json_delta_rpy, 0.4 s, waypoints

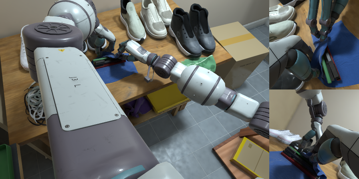R 792 -7 831, 65 41 -64, 61 24 76, 0, tips 21 47 155, 30 62 155, 6 59 154. L 868 59 796, -2 32 -95, -5 95 32, 16, tips 22 -37 153, 30 -76 154, 6 -72 155. Base. Camera 169 221 1495, 50 -25 -83, -43 -90 1

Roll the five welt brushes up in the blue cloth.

{"right": {"position": {"x": 0.0, "y": 0.1, "z": 0.4}, "rotation": {"roll": -0.2, "pitch": 0.2, "yaw": 0.0}, "thumb": {"thumb_x": 2.0, "thumb_y": 21.5, "thumb_z": -6.9}, "index": {"index_x": -0.7, "index_y": -9.4, "index_z": -3.8}, "middle": {"middle_x": 0.1, "middle_y": -4.1, "middle_z": -1.8}}, "left": {"position": {"x": -0.3, "y": -4.2, "z": -0.3}, "rotation": {"roll": -1.3, "pitch": -0.1, "yaw": 1.0}, "grip": 0.02, "thumb": {"thumb_x": -0.5, "thumb_y": -6.6, "thumb_z": 0.0}, "index": {"index_x": 0.0, "index_y": 7.5, "index_z": 0.1}, "middle": {"middle_x": 0.0, "middle_y": 8.1, "middle_z": 0.1}}, "base": {"forward": 0.1, "left": 0.0, "turn_left": 0.0}}
